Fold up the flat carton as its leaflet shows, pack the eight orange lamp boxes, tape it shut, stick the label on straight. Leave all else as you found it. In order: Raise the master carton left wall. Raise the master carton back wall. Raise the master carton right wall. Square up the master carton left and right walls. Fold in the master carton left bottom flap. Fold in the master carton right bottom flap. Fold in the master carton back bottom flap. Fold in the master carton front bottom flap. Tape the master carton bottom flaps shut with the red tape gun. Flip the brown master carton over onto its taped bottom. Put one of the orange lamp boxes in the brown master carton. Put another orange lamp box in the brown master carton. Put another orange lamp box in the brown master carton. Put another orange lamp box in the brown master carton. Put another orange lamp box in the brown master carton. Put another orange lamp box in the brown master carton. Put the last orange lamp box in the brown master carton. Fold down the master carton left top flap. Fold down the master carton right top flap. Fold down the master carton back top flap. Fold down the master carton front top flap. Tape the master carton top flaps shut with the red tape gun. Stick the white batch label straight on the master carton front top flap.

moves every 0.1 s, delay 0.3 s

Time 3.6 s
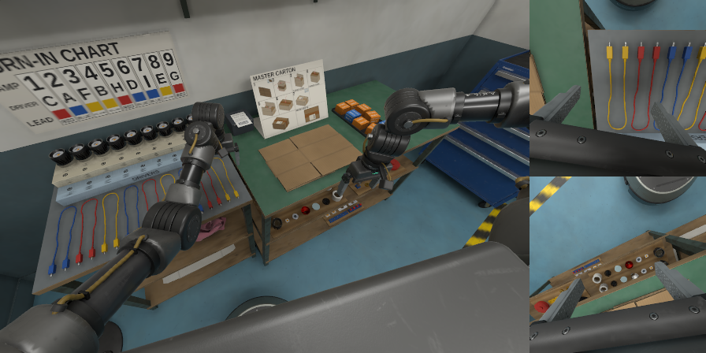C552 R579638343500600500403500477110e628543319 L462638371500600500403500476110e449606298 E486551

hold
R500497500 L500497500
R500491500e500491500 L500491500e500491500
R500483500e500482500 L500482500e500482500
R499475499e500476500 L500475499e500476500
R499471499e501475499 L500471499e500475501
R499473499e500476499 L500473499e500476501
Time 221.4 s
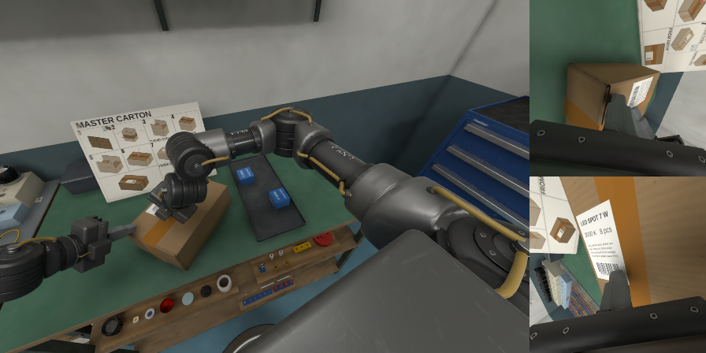C546 R427624332443578524572562470000e516566352 L410624321531561573523421556000e350553227 E471545

R532477531 L499477483
R536479536500500500516 L497477479500500500530
R537479538 L496478477500500500500
R537480537500500500515 L495478476500500500521
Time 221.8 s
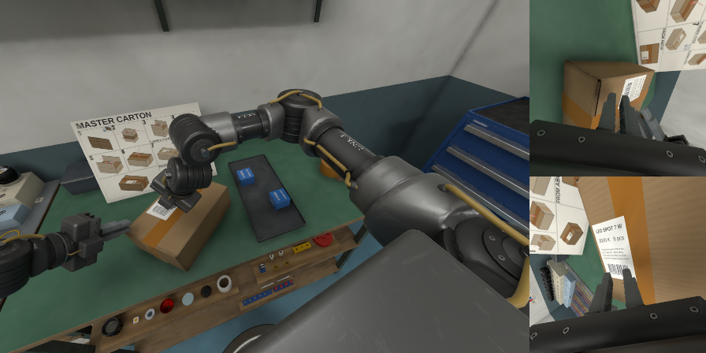C546 R431617335443579524573561470018e523556354 L409619319531561573523421557008e350549224 E471545

R537480537 L495478475
R537480537500500499515 L496478475500500500518
R537479537 L497478475
R534481534 L496480477
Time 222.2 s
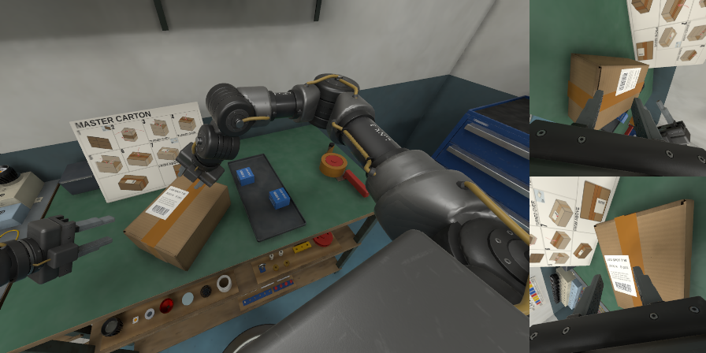C546 R447606351443579524573562470055e542551359 L408608309531561573524421557052e348544213 E471545

R522488522 L497487485
hold
hold
hold
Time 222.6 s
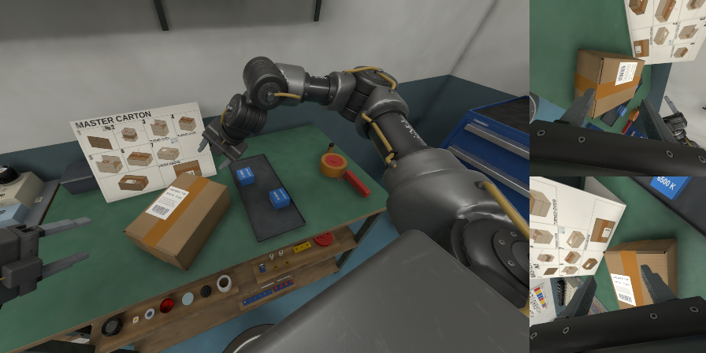C546 R462598366444579523573561470070e560548360 L406599299531561573524421557070e348541199 E471545

hold
R501500500
L501499499
hold
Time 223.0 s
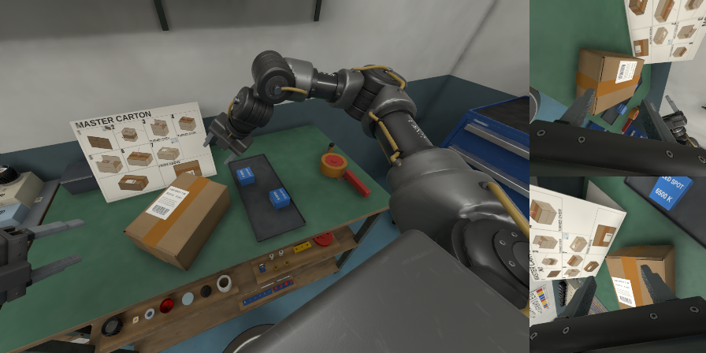C546 R464597368444579523573561470070e563548360 L405598298531561573523421557070e349541197 E471545

hold
hold
hold
hold
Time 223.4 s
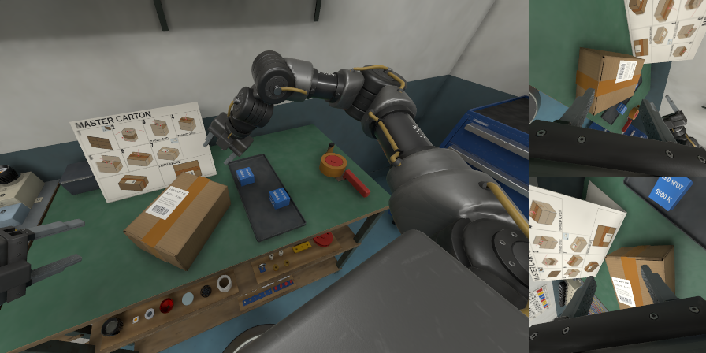C546 R464597369444579524573561470070e563548360 L405597298531561573524421557070e348541197 E471545

hold
hold
hold
hold
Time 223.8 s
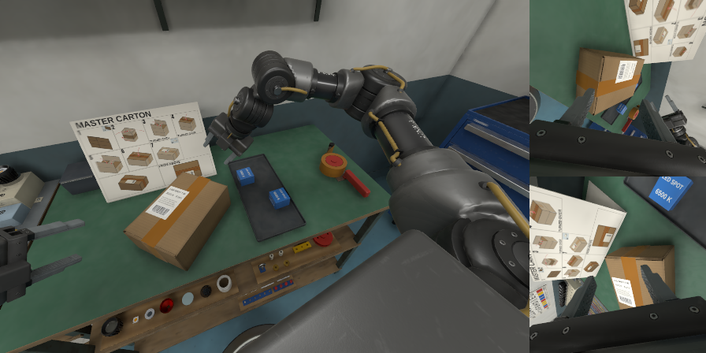C546 R464597369444579524573561470070e563548360 L405597298531561573524421557070e348541197 E471545

hold
hold
hold
hold
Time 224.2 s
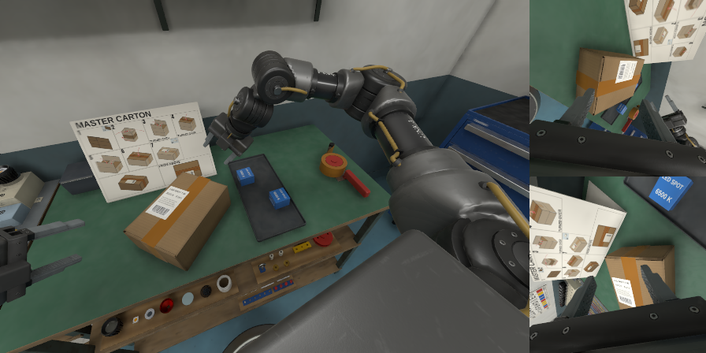C546 R464597369444579524573561470070e563548360 L405597298531561573524421557070e348541197 E471545

done
